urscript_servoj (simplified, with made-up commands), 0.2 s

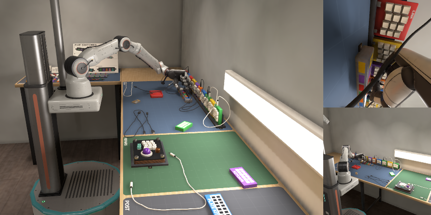R joints -37 67 60 123 -86 -100, 776 215 52, 13 -89 -44, 99 9 10, 0, tips 24 51 156, 27 75 155, 10 64 89, -14 61 79, -31 59 72. Torso joints 498. Base. Camera 353 -1754 659, 12 93 -35, 99 -12 1
servoj([-0.6521, 1.1644, 1.0511, 2.1551, -1.4994, -1.7382])
rq_move(255)
set_thumb([0.024, 0.051, 0.156])
set_index([0.027, 0.075, 0.155])
set_middle([0.010, 0.064, 0.089])
set_ring([-0.014, 0.061, 0.079])
set_little([-0.031, 0.059, 0.072])
set_torso([0.498])
set_base([0.000, 0.000, 0.0000])

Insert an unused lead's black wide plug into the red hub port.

servoj([-0.6482, 1.1657, 1.0428, 2.1686, -1.4852, -1.7584])
set_thumb([0.031, 0.083, 0.138])
set_index([0.034, 0.047, 0.134])
set_middle([0.010, 0.064, 0.090])
set_ring([-0.015, 0.062, 0.079])
set_little([-0.030, 0.059, 0.072])
set_base([0.000, 0.000, 0.0001])
